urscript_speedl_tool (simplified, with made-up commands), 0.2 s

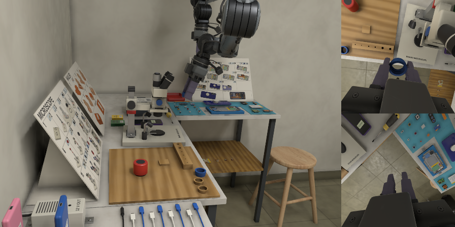R 153 180 1523, 0 100 1, 34 0 94, 17. L 79 288 1150, -34 94 -4, -14 -1 99, 37. Base. Camera 515, 2 31 95, 100 -5 0

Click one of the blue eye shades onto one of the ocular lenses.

right: speedl(in_tool([0.000, 0.000, 0.000, 0.00, 0.00, 0.00]), a=5)
right: rq_move(208)
left: speedl(in_tool([0.035, 0.212, -0.113, -0.04, 0.27, 0.03]), a=5)
left: rq_move(255)
set_base([0.000, 0.000, 0.00])
